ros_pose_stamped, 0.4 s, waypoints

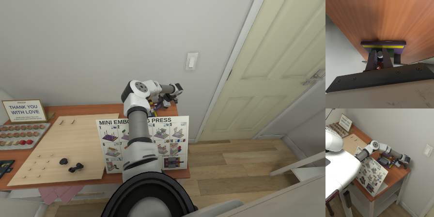R 836 -129 48, 18 61 -77, -97 -4 -26, 17. Base. Head -15 46. Camera 248 -22 654, 67 -18 -72, -26 -97 0
pose: {position: {x: 0.8365, y: -0.1291, z: 0.0484}, orientation: {x: -0.706, y: 0.622, z: 0.142, w: 0.307}}
gripper: {position: 0.0165}
base: {forward: 0.0000, left: 0.0000, turn_left: 0.000}
head: {pan: -0.263, tilt: 0.802}

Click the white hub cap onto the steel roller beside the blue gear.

pose: {position: {x: 0.8379, y: -0.1159, z: 0.0466}, orientation: {x: -0.709, y: 0.614, z: 0.153, w: 0.312}}
gripper: {position: 0.0067}
base: {forward: 0.0000, left: -0.0001, turn_left: 0.000}
head: {pan: -0.261, tilt: 0.803}
